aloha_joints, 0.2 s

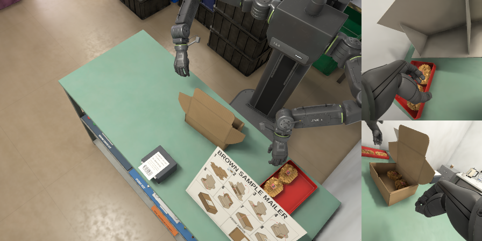R joints 79 87 -91 108 117 -37 -16, 468 -327 953, -3 36 -93, 91 40 13, 0, tips 13 35 104, 18 42 105, 3 41 104, -11 42 102, -23 44 92. L joints 105 37 -120 98 68 -74 107, 573 208 937, -8 -7 -99, -75 -65 10, 31, tips 13 -17 105, 17 -61 105, 3 -61 106, -10 -62 102, -23 -64 91. Torso joints 714. Base. Camera 1203 162 2084, -40 -27 -88, -63 78 4
[1.838, 0.648, -2.100, 1.705, 1.182, -1.292, 1.867, 0.39, 0.013, -0.017, 0.105, 0.017, -0.061, 0.105, 0.003, -0.061, 0.106, -0.010, -0.062, 0.102, -0.023, -0.064, 0.091, 1.371, 1.524, -1.593, 1.883, 2.038, -0.642, -0.273, 0.00, 0.013, 0.035, 0.104, 0.018, 0.042, 0.105, 0.003, 0.041, 0.104, -0.011, 0.042, 0.102, -0.023, 0.044, 0.092, 0.714, 0.000, 0.000, 0.000]

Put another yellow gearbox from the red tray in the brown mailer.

[1.806, 0.601, -2.109, 1.489, 1.247, -1.311, 1.894, 0.39, 0.013, -0.017, 0.105, 0.017, -0.062, 0.105, 0.003, -0.062, 0.106, -0.010, -0.062, 0.102, -0.024, -0.064, 0.091, 1.372, 1.525, -1.592, 1.883, 2.039, -0.644, -0.273, 0.00, 0.013, 0.038, 0.103, 0.018, 0.040, 0.105, 0.003, 0.041, 0.105, -0.011, 0.043, 0.102, -0.023, 0.044, 0.092, 0.713, 0.000, 0.000, 0.000]
